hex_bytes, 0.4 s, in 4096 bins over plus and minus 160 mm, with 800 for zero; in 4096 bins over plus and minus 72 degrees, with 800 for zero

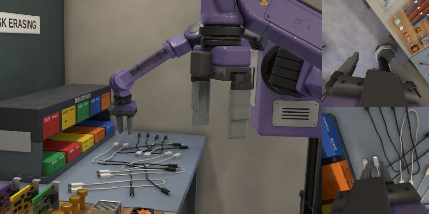R -132 364 1680, 7 96 27, 97 0 -24, 28. L 94 131 671, 0 100 0, -44 0 90, 94. Base. Camera 1292, 0 16 99, 100 -2 0

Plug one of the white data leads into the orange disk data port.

79D7F691D80680E7F4B2C800800800800800800000800800800
